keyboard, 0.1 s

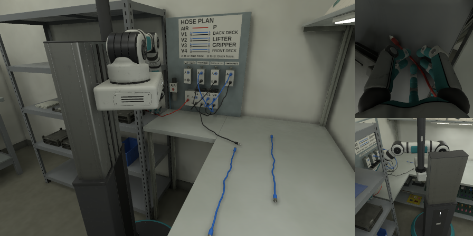R -204 517 1463, -30 79 54, 38 61 -69, 31, tips 0 -23 147, 22 -7 146, 14 19 147, -14 19 147, -22 -7 146. Base. Camera 530, -1 37 93, 100 2 0

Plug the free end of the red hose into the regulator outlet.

> a1 r1 w2 z6 ring 1 1 0
